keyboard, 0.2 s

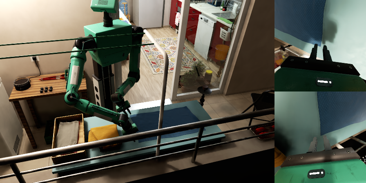R -1 1175 1050, 45 89 -1, 86 -43 27, 22. L -67 1174 1332, 43 90 11, -88 44 -20, 20. Base. Camera 2013, 0 58 82, 100 -1 0

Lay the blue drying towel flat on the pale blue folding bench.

R> d1 r12 e1 j6 L> d1 r12 k1 j5 z4
